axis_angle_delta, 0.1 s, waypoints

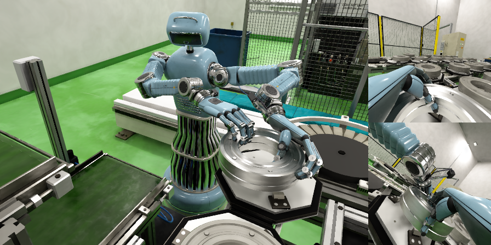R 561 431 342, 15 37 -92, 34 85 40, 56, tips 16 52 128, 25 125 128, 7 124 128, -11 130 123, -27 122 106. L 634 595 346, 70 -13 -70, -28 -95 -10, 53, tips 16 -54 129, 25 -123 128, 6 -124 127, -11 -122 123, -28 -121 106. Camera 1229 633 782, -75 -44 -49, -51 86 0

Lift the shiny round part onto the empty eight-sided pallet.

right position: -1.7 3.0 -1.3; rotation: 0.22 -0.12 0.97 2.3; gripper: 4.2; thumb: 0.0 2.1 -0.1; index: -0.1 -1.7 -0.2; middle: 0.0 -0.9 -0.2; ring: 0.0 -0.4 0.0; little: 0.0 -0.1 0.0
left position: -2.6 3.4 -1.2; rotation: -0.13 0.17 0.98 2.0; gripper: 3.7; thumb: 0.1 -1.8 -0.2; index: -0.1 1.6 -0.2; middle: 0.0 0.9 -0.1; ring: 0.0 0.4 -0.1; little: 0.0 0.2 0.0
